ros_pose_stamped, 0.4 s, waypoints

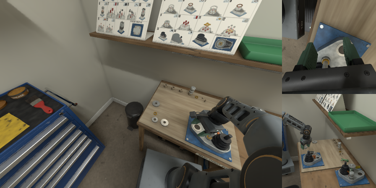R 311 -47 919, -9 25 -96, 93 36 1, 57. Base. Camera 17 189 1408, 67 19 -72, 28 -96 0
pose: {position: {x: 0.3105, y: -0.0468, z: 0.9190}, orientation: {x: -0.561, y: -0.817, z: -0.078, w: 0.108}}
gripper: {position: 0.0573}
base: {forward: 0.0000, left: 0.0000, turn_left: 0.000}

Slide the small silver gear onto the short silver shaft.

pose: {position: {x: 0.3103, y: 0.0209, z: 0.9011}, orientation: {x: -0.265, y: -0.963, z: -0.016, w: 0.050}}
base: {forward: 0.0001, left: 0.0000, turn_left: 0.000}
